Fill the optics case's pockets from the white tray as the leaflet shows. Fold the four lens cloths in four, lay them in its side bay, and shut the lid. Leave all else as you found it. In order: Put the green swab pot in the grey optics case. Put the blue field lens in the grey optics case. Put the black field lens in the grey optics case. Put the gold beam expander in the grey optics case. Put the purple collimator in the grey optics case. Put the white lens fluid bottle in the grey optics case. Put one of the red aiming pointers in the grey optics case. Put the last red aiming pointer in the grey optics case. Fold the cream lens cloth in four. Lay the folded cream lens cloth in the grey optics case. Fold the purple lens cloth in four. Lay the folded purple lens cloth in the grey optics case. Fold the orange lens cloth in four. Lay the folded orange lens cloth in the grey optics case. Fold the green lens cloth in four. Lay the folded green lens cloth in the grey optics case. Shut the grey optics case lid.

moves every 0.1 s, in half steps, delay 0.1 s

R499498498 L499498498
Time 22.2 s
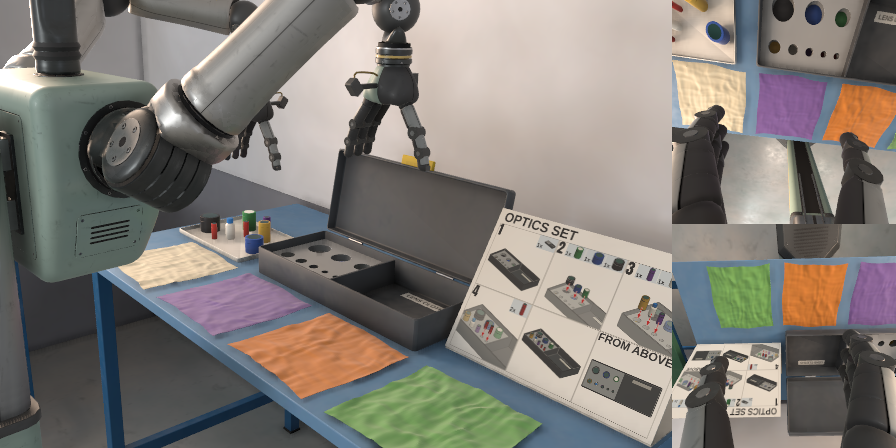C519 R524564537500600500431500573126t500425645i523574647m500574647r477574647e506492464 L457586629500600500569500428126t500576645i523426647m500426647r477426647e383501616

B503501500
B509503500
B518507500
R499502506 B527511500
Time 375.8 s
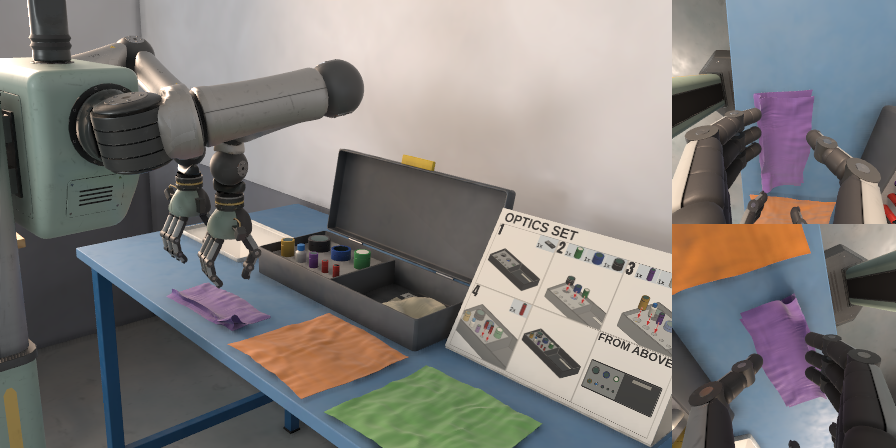C519 R448642592500600500408500461046t500468645i523532647m500532647r477531647e500540551 L420639623500600500576500565052t500535645i523466647m500466647r477466647e377537673

R491502507500534500500t500504500i500498500m500497500r500497500 L478492517
R489502506500532500500t500499501i500499500m500500501r500500501 L478492517
R491502505500532500500i500499500m500499500r500501500 L479492519
R492502506500532500500m500501500r500501500 L477492520e469490509
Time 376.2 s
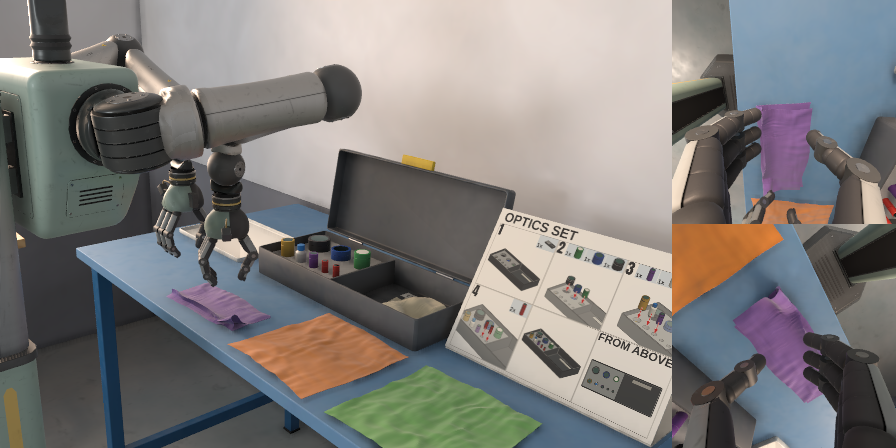C519 R446643594499600500401499486043t500469645i523530647m500530647r477530647e499542553 L416638628500600500576500565052t500535645i523466647m500466647r477466647e370536676

R491504507500534500500 L476492518
R491506507502534499500t500499500 L478492517
R491506507502532499500 L479492519
R490506510500532500500 L479490519
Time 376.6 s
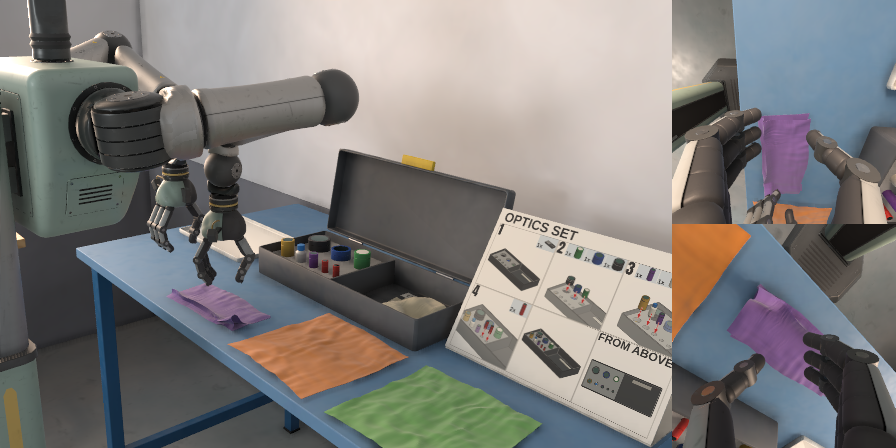C519 R444644596500600500401500512044t500468645i523530647m500531647r477531647e498544556 L411636632500600500576500565052t500535645i523466647m500466647r477466647e363535678

R489508511500534500500 L478490517
R489512511500534500500e489512516 L476492518
R487512510500532500500e489510516 L476492518
R487512510501532502500e491498515 L477490516
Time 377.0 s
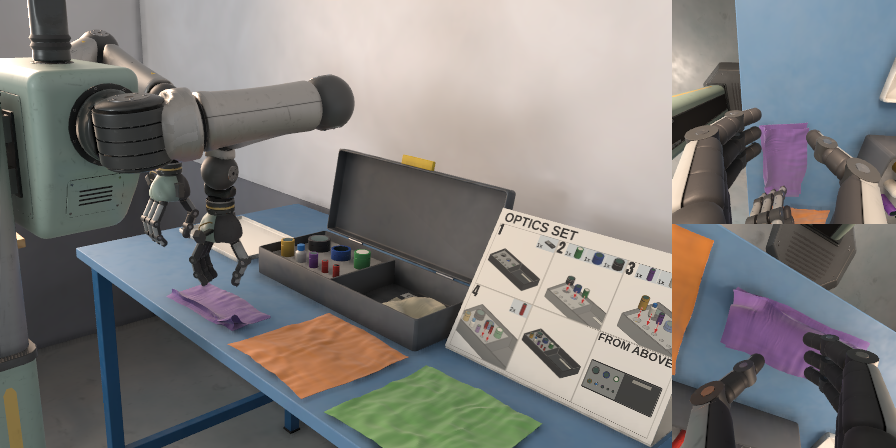C519 R442647599500600500407500536045t500468645i523530647m500531647r477531647e496547559 L406635637500600500576500565052t500535645i523466647m500466647r477466647e354535679

R487512513501534502500e486490518 L478488517
R489514511500534500500e485502519 L478492517
R489514511500532500500e493512513 L477492516
R489510511501532502500 L478488517
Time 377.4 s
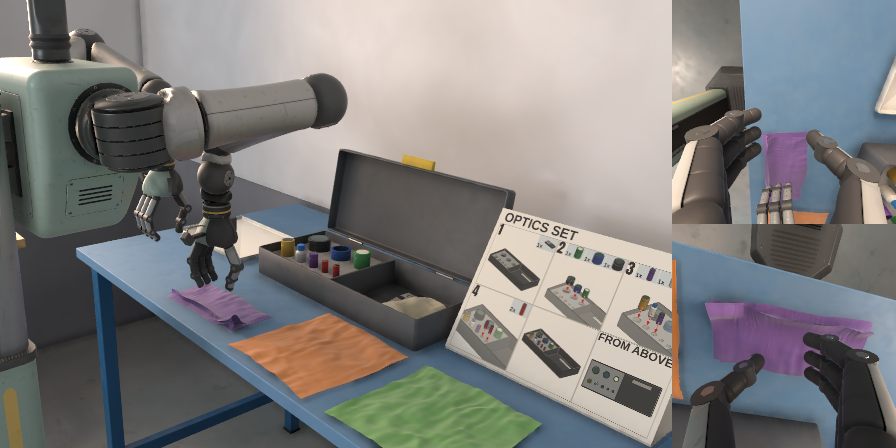C519 R439650602499600501419499559045t500468645i523530647m500531647r477531647e493547563 L401633641500600500576500565052t500535645i523466647m500466647r477466647e346534680

R489512509501532502500 L479490516
R491510507500526500500 L483492511
R494506505500518500500 L488494507
hold
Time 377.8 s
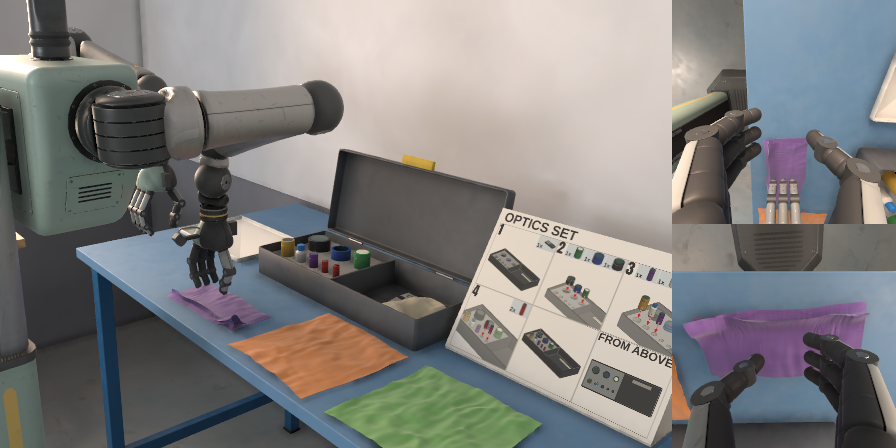C519 R437652604499600501431499573045t500468645i523530647m500531647r477531647e492550565 L398631644500600500576500565052t500535645i523466647m500466647r477466647e341534680

L499498498
hold
hold
hold
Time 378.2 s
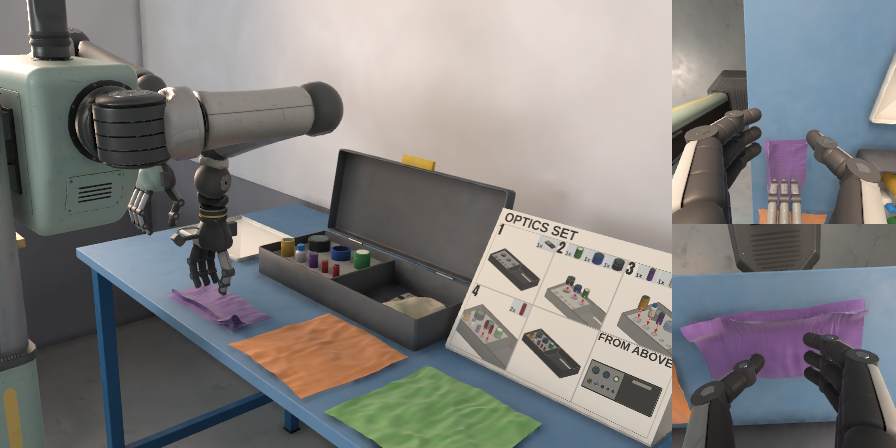C519 R437652604499600501433499574045t500468645i523530647m500531647r477531647e492550565 L397631644500600500576500565052t500535645i523466647m500466647r477466647e340534680

hold
hold
L500498497
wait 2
R499504496
R497512492
R495520491
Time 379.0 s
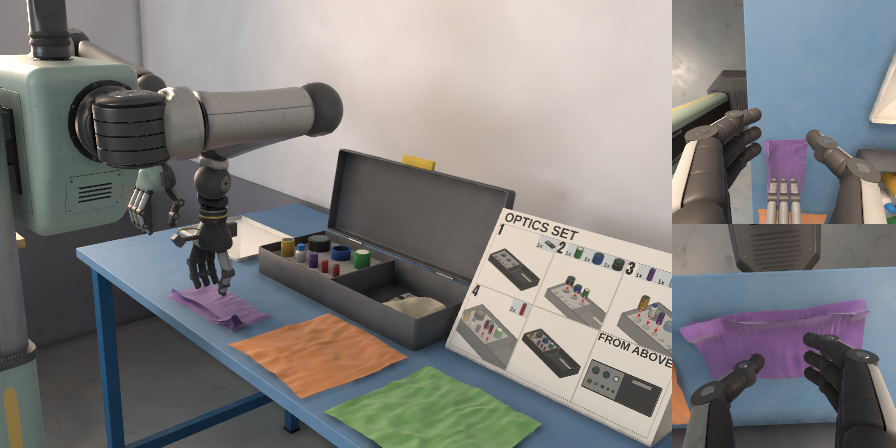C519 R437654604499600501433499574045t500468645i523530647m500531647r477531647e491551565 L397631644500600500576500565052t500535645i523466647m500466647r477466647e340534680

R495524491
R494524489
R495522491
R497520492
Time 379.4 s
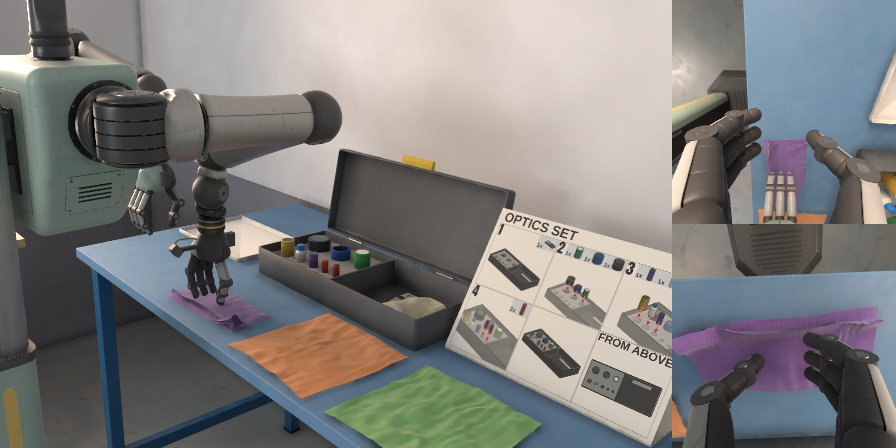C519 R436659602499600501433499574045t500468645i523530647m500531647r477531647e491555566 L397631644500600500576500565052t500535645i523466647m500466647r477466647e340534680

R498518494
R499512496
R499508496
hold
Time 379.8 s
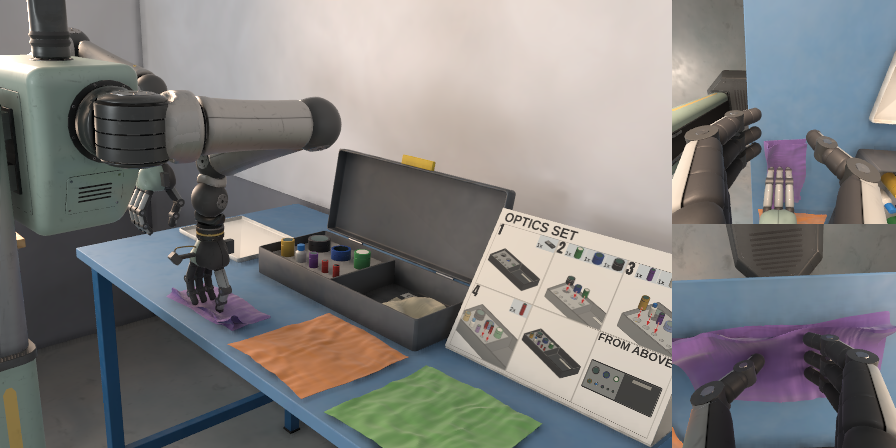C519 R436662602499600501432499574045t500468645i523530647m500531647r477531647e491557566 L397631644500600500576500565052t500535645i523466647m500466647r477466647e340534680

hold
R500502497t500502500i500498500m500498500r500498500
Rt500505499m500497499r500497499
Rt500509498i500495499m500495499r500495499
Rt500512497i500494499m500494499r500494499
Rt500510498i500494499m500494499r500494499
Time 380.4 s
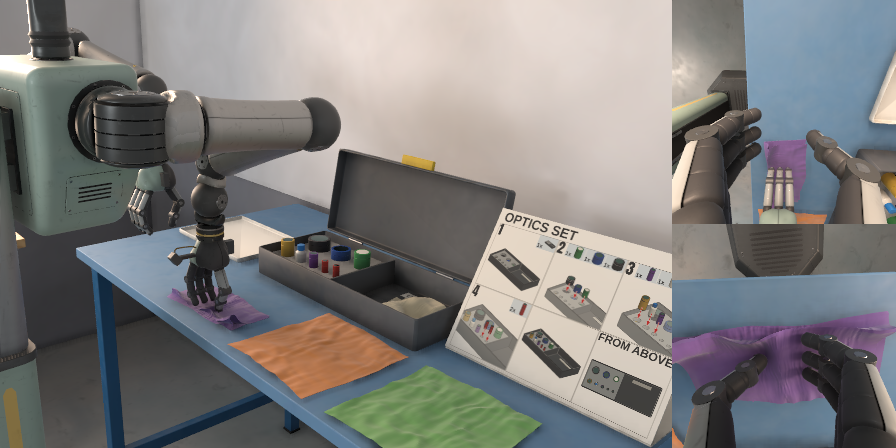C519 R436662602499600501432499574034t500475643i523526646m500527646r477527646e491558566 L397631644500600500576500565052t500535645i523466647m500466647r477466647e340534680

Rt500508498i500495499m500494499r500494499
Rt500506499i500495499m500495499r500495499
Ri500497500r500496500
Rt500503500i500497500m500497500r500497500
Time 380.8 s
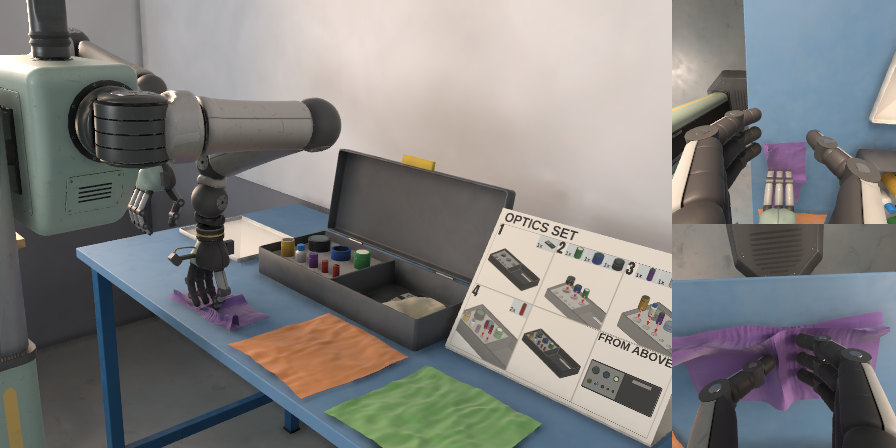C519 R436662602499600501433499574021t500482642i523521645m500521645r477521645e491558566 L397631644500600500576500565052t500535645i523466647m500466647r477466647e340534680

Rt500502500i500497500m500497500r500497500
Rt500503500i500497500m500497500r500497500
Rt500504500i500496500m500496500r500496500
Rt500504500
